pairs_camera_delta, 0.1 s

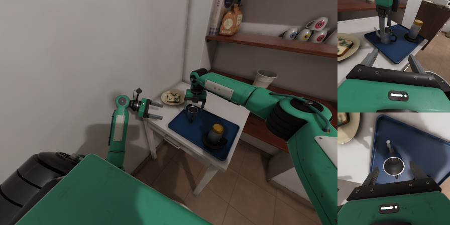R 154 -27 703, 1 72 69, 98 12 -14, 90. L -46 -6 653, 94 23 24, 1 70 -72, 90. Base. Camera 556, 0 -72 -69

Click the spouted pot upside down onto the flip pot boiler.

R: position x=+1 y=+18 z=+18 rotation rx=+0.1 ry=-1.1 rz=-0.4 | L: position x=+0 y=+0 z=+0 | base forward=+0 left=+0 turn_left=+0.0
